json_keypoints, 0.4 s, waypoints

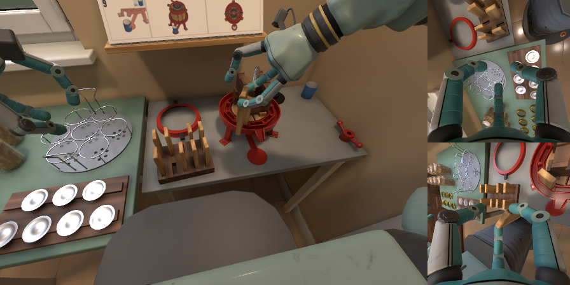R 409 -141 301, 31 56 -77, -39 -66 -64, 49, tips 0 -37 147, 27 14 148, -26 14 148. L 366 204 328, 21 -24 -95, -96 -25 -15, 48, tips 0 32 146, 28 -16 147, -28 -16 147. Base. Head -11 51. Camera 99 -15 523, 61 -12 -78, -19 -98 0
{"right": {"points": [372.5, -208.1, 392.8, 423.0, -118.3, 322.4, 395.9, -163.6, 278.6], "thumb": [0.0, -36.7, 146.8], "index": [27.2, 14.0, 148.3], "middle": [-26.0, 14.1, 148.2]}, "left": {"points": [339.8, 233.1, 441.9, 333.0, 195.4, 323.2, 398.0, 212.7, 333.5], "thumb": [0.0, 31.9, 146.1], "index": [27.9, -16.0, 146.8], "middle": [-27.6, -16.3, 146.6]}, "base": [0.0, 0.0, 0.000], "head": [-0.195, 0.891]}

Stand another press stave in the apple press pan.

{"right": {"points": [423.4, -302.0, 367.0, 494.9, -242.4, 286.6, 462.0, -270.6, 254.5], "thumb": [0.0, -36.8, 146.8], "index": [21.5, 12.9, 147.2], "middle": [-20.0, 11.6, 146.5]}, "left": {"points": [339.3, 233.0, 441.8, 333.7, 195.5, 323.2, 397.3, 212.6, 333.5], "thumb": [0.0, 31.7, 145.9], "index": [27.8, -15.9, 146.9], "middle": [-28.0, -15.8, 146.1]}, "base": [0.1, 0.2, -0.001]}
